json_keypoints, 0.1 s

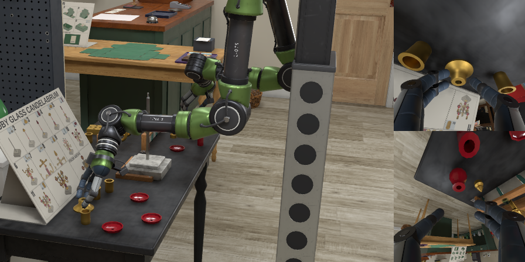R 320 -373 861, 38 -37 -85, 71 71 1, 54, tips 0 -36 145, 12 34 146, -12 34 146. L 476 323 772, 37 22 -90, -50 86 1, 35, tips 0 27 146, 12 -25 146, -12 -25 146. Base. Camera -137 1735 1491, 19 -93 -32, -98 -22 3
{"right": {"points": [275.4, -329.0, 963.3, 294.5, -399.2, 860.9, 346.5, -347.0, 861.4], "thumb": [0.0, -36.3, 145.4], "index": [11.5, 34.5, 146.4], "middle": [-11.5, 34.5, 146.4]}, "left": {"points": [430.8, 296.5, 880.5, 461.8, 347.1, 772.6, 489.5, 299.5, 772.3], "thumb": [0.0, 26.7, 145.7], "index": [11.5, -25.5, 146.4], "middle": [-11.5, -25.5, 146.4]}, "base": [0.0, 0.0, 0.000]}

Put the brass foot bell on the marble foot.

{"right": {"points": [275.3, -329.0, 963.3, 294.5, -399.1, 861.0, 346.3, -347.0, 861.4], "thumb": [0.0, -35.8, 145.9], "index": [11.5, 34.8, 146.4], "middle": [-11.5, 34.8, 146.4]}, "left": {"points": [430.7, 296.5, 880.7, 464.9, 341.4, 772.7, 486.0, 305.1, 772.5], "thumb": [0.0, 20.7, 145.2], "index": [11.5, -21.7, 146.4], "middle": [-11.5, -21.7, 146.4]}}
